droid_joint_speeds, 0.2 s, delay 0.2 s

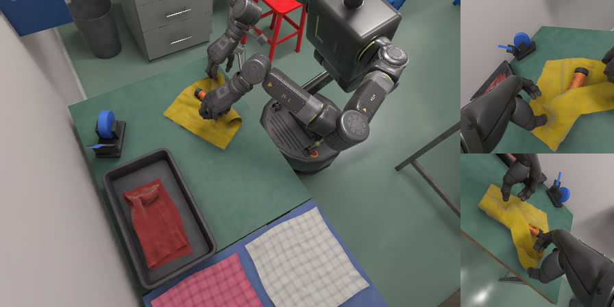R joints 112 35 -81 114 64 -87 69, 546 -77 853, -1 0 -100, 99 15 -1, 41, tips 15 19 125, 24 75 125, 6 75 125, -10 40 66, -21 39 59. L joints 107 28 -74 89 64 -80 46, 646 74 862, 0 0 -100, -97 25 0, 42, tips 15 -18 124, 24 -75 125, 6 -75 125, -10 -40 66, -21 -39 60. Torso joints 110. Base. Camera 921 548 1644, -27 -37 -89, -87 49 7

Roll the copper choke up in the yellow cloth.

[-0.09, -0.02, -0.05, 0.04, -0.12, 0.03, 0.07, 0.70, 0.005, 0.046, -0.010, 0.000, -0.007, 0.000, 0.000, -0.008, -0.005, 0.000, 0.001, -0.008, 0.000, 0.000, 0.000, -0.08, -0.02, -0.03, 0.07, -0.08, 0.05, 0.06, 0.72, 0.005, -0.052, -0.010, -0.005, 0.013, -0.005, 0.000, 0.017, -0.005, 0.000, 0.000, -0.009, -0.001, 0.000, -0.010, 0.000, 0.000, 0.000, 0.00]
